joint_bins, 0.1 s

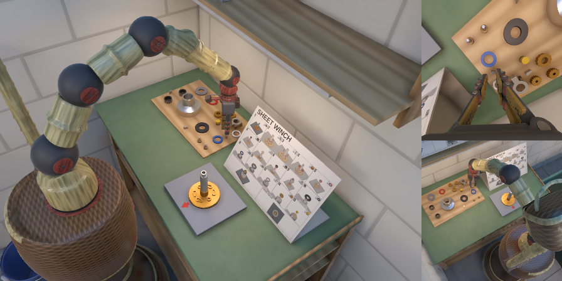R joints -11 36 27 74 0 43 37, 690 125 74, 1 0 -100, 45 89 1, 21. Torso joints 227. Base. Camera 128 -777 1104, 33 61 -72, 88 -47 0

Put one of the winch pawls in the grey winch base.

128 128 128 128 127 128 159 41 128 128 128 128
